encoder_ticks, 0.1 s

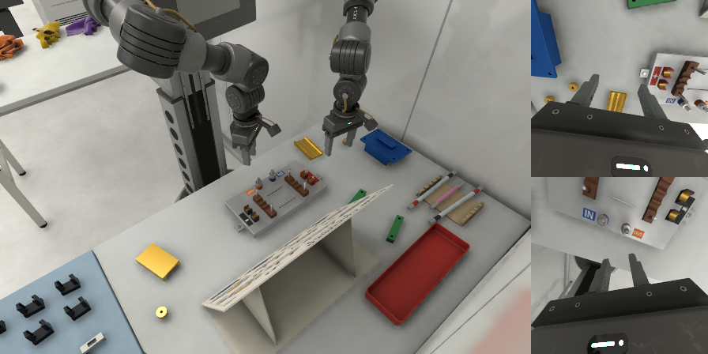R joints 97 16 -123 113 -59 -5 -24, 450 -141 120, -1 0 -100, 47 -88 0, 32. L joints 90 5 -118 71 -63 9 -35, 592 91 102, -1 0 -100, -23 -97 1, 69. Torso joints 880. Base. Camera 1013 -581 797, -51 45 -73, 68 73 -2
3151,2226,646,3334,1381,1986,1773,32,3072,2101,704,2851,1331,2151,1649,69,880,0,0,2048

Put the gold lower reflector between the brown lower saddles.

3150,2227,646,3332,1382,1986,1769,32,3071,2098,703,2845,1332,2153,1647,69,880,-47,0,2049
